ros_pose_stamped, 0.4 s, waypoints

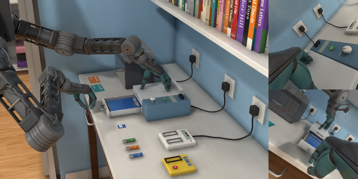R 389 -73 40, 25 0 -97, 97 1 25, 9, tips 16 33 124, 21 56 126, 4 57 125, -12 57 122. L 698 -81 87, 3 -1 -100, -90 44 -3, 96, tips 15 13 123, 21 -106 124, 4 -106 125, -13 -107 122. Base. Camera 233 -1493 796, 23 87 -43, 97 -26 -2
right_pose: {position: {x: 0.3889, y: -0.0728, z: 0.0404}, orientation: {x: 0.698, y: 0.704, z: 0.090, w: 0.090}}
right_gripper: {position: 0.0089}
right_thumb: {thumb_x: 0.0155, thumb_y: 0.0326, thumb_z: 0.1244}
right_index: {index_x: 0.0208, index_y: 0.0559, index_z: 0.1256}
right_middle: {middle_x: 0.0043, middle_y: 0.0571, middle_z: 0.1255}
right_ring: {ring_x: -0.0123, ring_y: 0.0574, ring_z: 0.1217}
left_pose: {position: {x: 0.6982, y: -0.0811, z: 0.0870}, orientation: {x: -0.528, y: 0.849, z: -0.014, w: 0.008}}
left_gripper: {position: 0.0960}
left_thumb: {thumb_x: 0.0150, thumb_y: 0.0134, thumb_z: 0.1226}
left_index: {index_x: 0.0211, index_y: -0.1057, index_z: 0.1242}
left_middle: {middle_x: 0.0041, middle_y: -0.1058, middle_z: 0.1251}
left_ring: {ring_x: -0.0125, ring_y: -0.1069, ring_z: 0.1215}
base: {forward: 0.0000, left: 0.0000, turn_left: 0.000}

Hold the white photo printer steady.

right_pose: {position: {x: 0.3887, y: -0.0728, z: 0.0402}, orientation: {x: 0.698, y: 0.704, z: 0.090, w: 0.090}}
right_gripper: {position: 0.0000}
right_thumb: {thumb_x: 0.0153, thumb_y: 0.0426, thumb_z: 0.1225}
right_index: {index_x: 0.0207, index_y: 0.0507, index_z: 0.1245}
right_middle: {middle_x: 0.0043, middle_y: 0.0532, middle_z: 0.1244}
right_ring: {ring_x: -0.0123, ring_y: 0.0568, ring_z: 0.1217}
left_pose: {position: {x: 0.6972, y: -0.0800, z: 0.0780}, orientation: {x: -0.529, y: 0.848, z: -0.011, w: 0.007}}
left_thumb: {thumb_x: 0.0151, thumb_y: 0.0120, thumb_z: 0.1231}
left_middle: {middle_x: 0.0040, middle_y: -0.1062, middle_z: 0.1253}
base: {forward: 0.0001, left: 0.0000, turn_left: 0.000}
